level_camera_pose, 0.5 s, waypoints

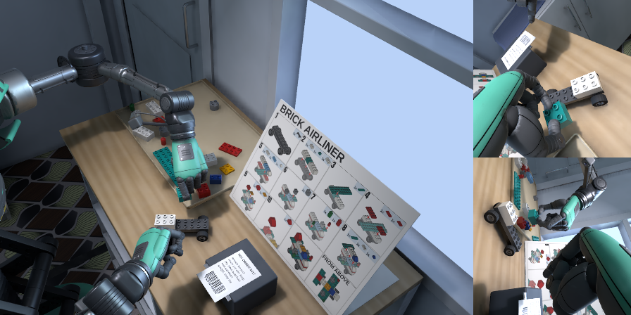R -117 754 509, 59 71 38, -19 -34 92, 0, tips 21 44 80, 17 48 125, 6 44 75, -10 40 66, -22 39 60. L -127 800 715, -2 100 0, -27 0 96, 8, tips 18 -31 107, 18 -62 108, 6 -45 63, -10 -43 56, -22 -42 51. Base. Camera 1717, 0 69 72, 100 0 0
R471689377559571538481466592000t500500500i500500500m500500500r500500500l500500500 L468700429498600500473500596008t500500500i500500500m500500500r500500500l500500500 B500500500

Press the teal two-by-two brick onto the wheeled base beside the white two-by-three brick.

R471688377559571538481466592000 L469702415499600500498500600000t501491496i502510495r500501501l501501501
